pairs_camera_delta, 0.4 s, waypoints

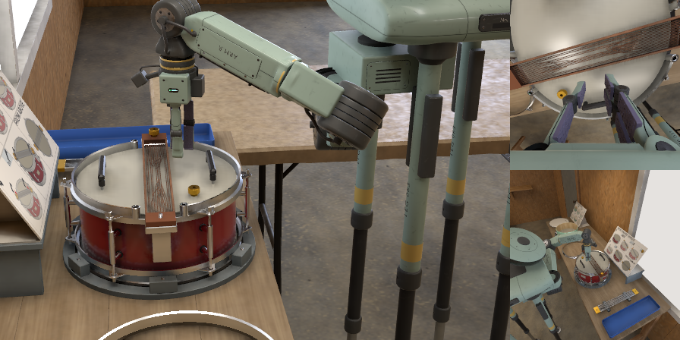R -142 -49 1608, -1 91 40, 12 -40 91, 32. Base. Camera 1658, 1 -91 -41

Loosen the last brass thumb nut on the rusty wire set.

position x=-21 y=-21 z=+49 rotation rx=-0.1 ry=+44.6 rz=+19.6 | base forward=+0 left=+0 turn_left=+0.0
